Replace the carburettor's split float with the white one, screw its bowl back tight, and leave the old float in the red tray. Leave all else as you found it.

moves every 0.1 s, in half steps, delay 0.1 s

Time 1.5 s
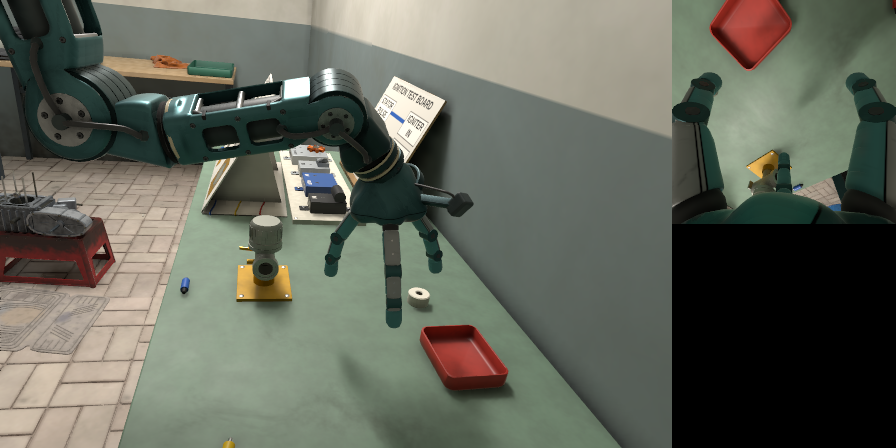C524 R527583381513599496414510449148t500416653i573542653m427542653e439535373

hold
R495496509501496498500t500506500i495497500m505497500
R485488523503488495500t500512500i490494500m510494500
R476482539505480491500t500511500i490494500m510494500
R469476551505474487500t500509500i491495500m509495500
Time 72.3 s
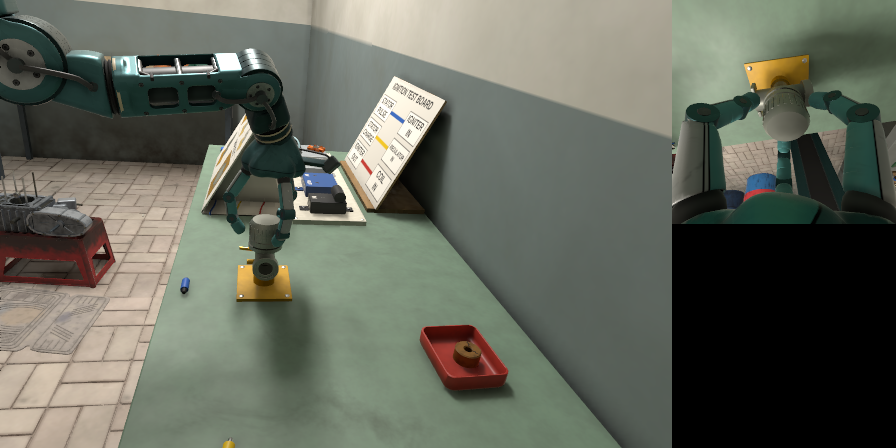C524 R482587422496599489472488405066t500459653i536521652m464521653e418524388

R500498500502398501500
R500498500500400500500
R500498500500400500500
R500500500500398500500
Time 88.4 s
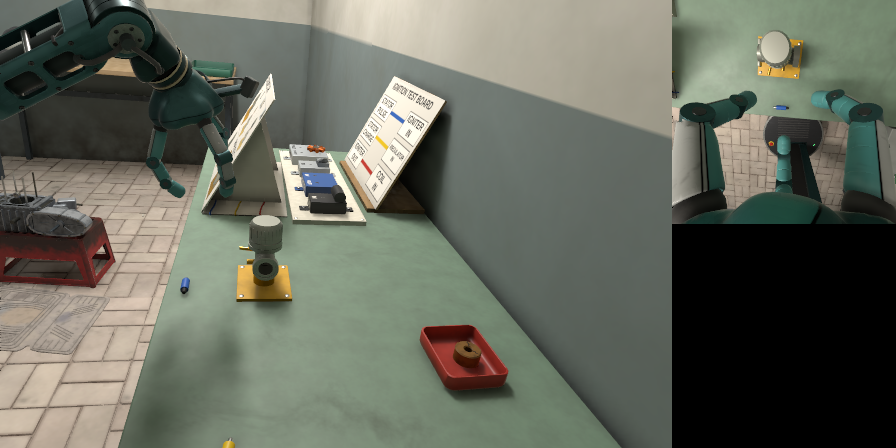C524 R459564411527596510475517405075t500454652i539523652m461523652e383537375

R460486482509500487500
R481494489504500493500
hold
hold
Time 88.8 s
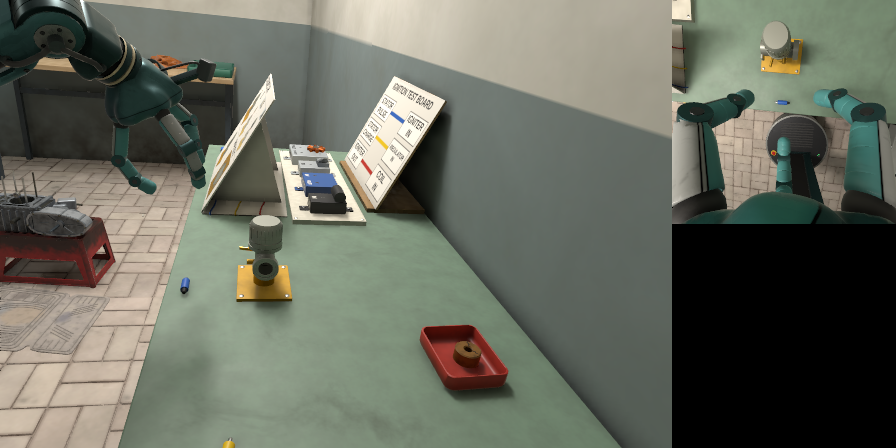C524 R452562408536592516477525406079t500453652i541524653m459524652e367538371

hold
R498500499
hold
hold
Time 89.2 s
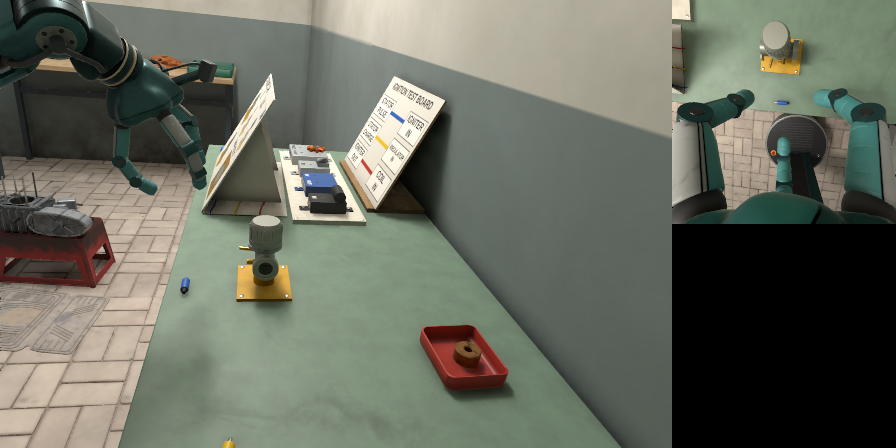C524 R452562408536592516477525406079t500452652i541524653m459524652e367538371

hold
hold
hold
hold
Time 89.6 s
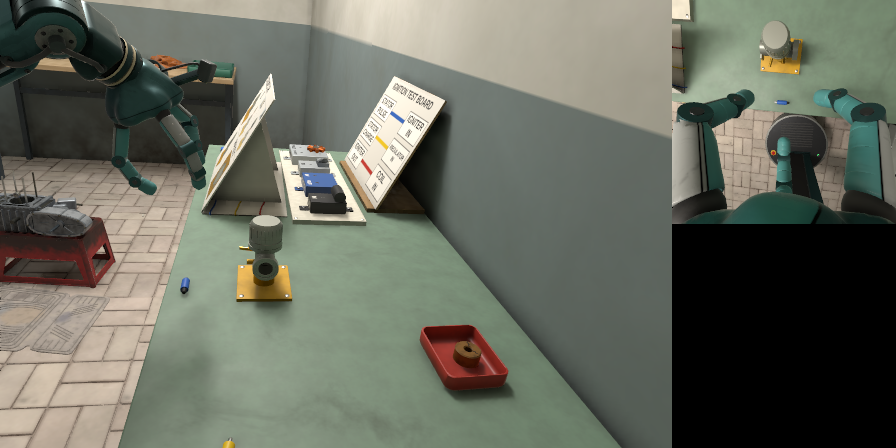C524 R452562408536592516477525406079t500452652i541524653m459524652e367538371

hold
hold
hold
hold
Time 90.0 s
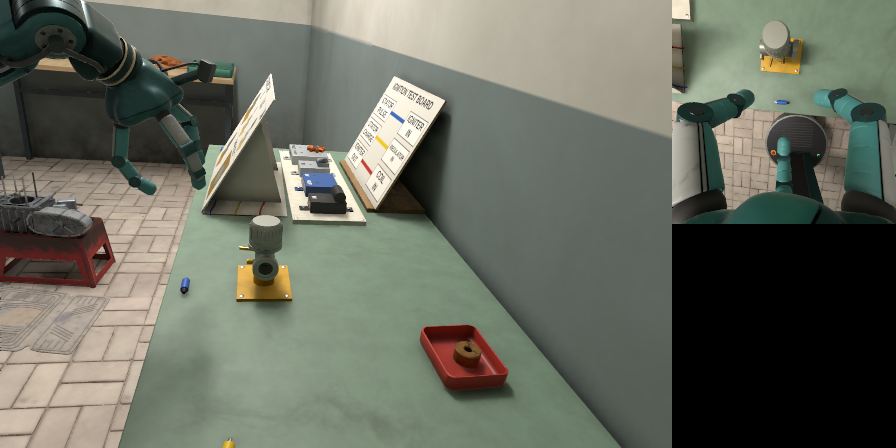C524 R452562408536592516477525406079t500452652i541524653m459524652e367538371

hold
hold
hold
hold
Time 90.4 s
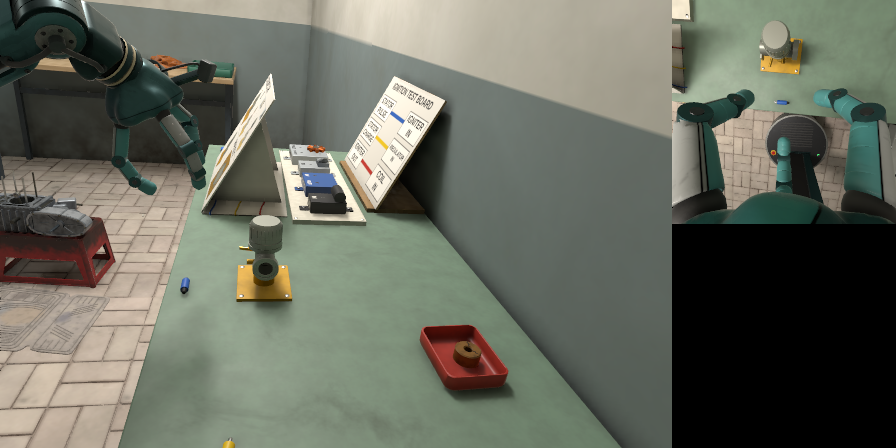C524 R452562408536592516477525406079t500452652i541524653m459524652e367538371

done
